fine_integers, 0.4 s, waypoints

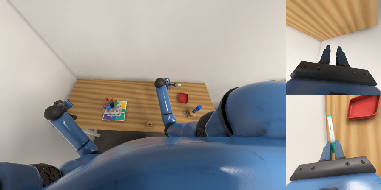R 529 -390 103, 29 -65 -70, -85 17 -51, 15. L 517 419 187, 64 29 -71, -42 91 0, 23. Base. Camera 96 -18 792, 50 -14 -86, -27 -96 0
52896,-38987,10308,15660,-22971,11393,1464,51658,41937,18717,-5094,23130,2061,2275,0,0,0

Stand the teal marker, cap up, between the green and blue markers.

50521,-28334,13741,18317,-27050,12105,0,51661,41914,18723,-5078,23132,2050,2274,6,-4,1
